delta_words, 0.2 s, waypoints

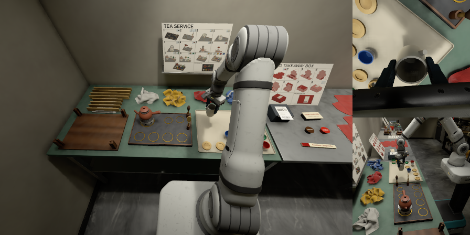R 215 644 589, 0 100 0, -62 1 78, 54. Base. Camera 806, 0 78 63, 100 0 0

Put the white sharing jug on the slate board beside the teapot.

R left 53 up 6 near 1 tipaway 0 close 9 B500500500
